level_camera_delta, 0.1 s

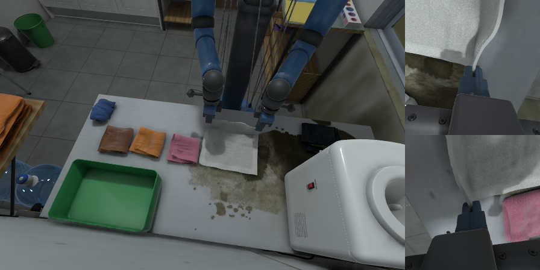R 45 713 445, -2 100 -9, -16 -9 -98, 3. L 266 713 406, -2 99 -10, 17 11 98, 3. Base. Camera 1540, 2 89 46, 100 -2 0

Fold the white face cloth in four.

R496477473499501500497 L496476473500500500497 B500500500
